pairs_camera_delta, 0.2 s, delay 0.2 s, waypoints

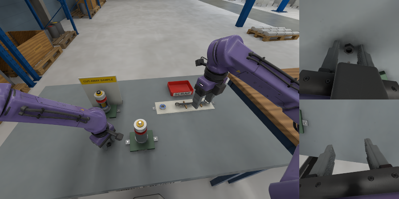R 215 9 493, 0 69 72, 89 -34 32, 62. L -201 217 591, 0 69 72, 51 -62 60, 40. Base. Head -7 46. Camera 588, 0 -70 -72

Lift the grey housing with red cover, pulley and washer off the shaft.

R: position x=+1 y=+0 z=+1 rotation rx=-0.1 ry=+0.2 rz=+0.3 | L: position x=+0 y=-11 z=-11 rotation rx=-0.3 ry=-0.1 rz=-0.1 grip=+38 | base forward=+0 left=+0 turn_left=+0.0 | head pan=-0.3 tilt=-0.3
